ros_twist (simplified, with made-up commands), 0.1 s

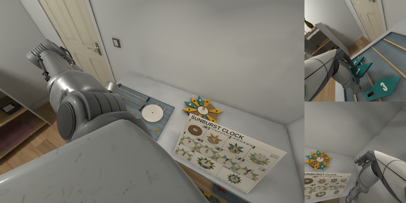R 449 3 1465, 0 0 -100, 100 0 0, 104, tips 9 -10 133, 25 112 135, 7 113 135, -11 113 131. L 104 785 905, 1 1 -100, 49 -87 0, 18, tips 16 -27 122, 18 -74 123, 7 -47 75, -11 -44 67. Base. Head 59 50. Camera 92 70 1619, 34 55 -76, 85 -52 0

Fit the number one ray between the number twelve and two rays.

right_twist: {linear: {x: 0.005, y: -0.005, z: -0.001}, angular: {x: 0.00, y: 0.00, z: 0.00}}
right_gripper: {position: 0.104}
right_thumb: {thumb_x: 0.000, thumb_y: 0.000, thumb_z: 0.000}
right_index: {index_x: 0.000, index_y: 0.000, index_z: 0.000}
right_middle: {middle_x: 0.000, middle_y: 0.000, middle_z: 0.000}
right_ring: {ring_x: 0.000, ring_y: 0.000, ring_z: 0.000}
left_twist: {linear: {x: 0.242, y: -0.084, z: 0.069}, angular: {x: 0.04, y: -0.07, z: 0.00}}
left_gripper: {position: 0.003}
left_thumb: {thumb_x: 0.000, thumb_y: 0.000, thumb_z: 0.000}
left_index: {index_x: -0.006, index_y: 0.012, index_z: -0.001}
left_middle: {middle_x: 0.000, middle_y: 0.000, middle_z: -0.010}
left_ring: {ring_x: 0.000, ring_y: -0.005, ring_z: -0.019}
cmd_vel: {linear: {x: 0.000, y: 0.000}, angular: {z: 0.00}}
head: {pan: 0.00, tilt: 0.00}
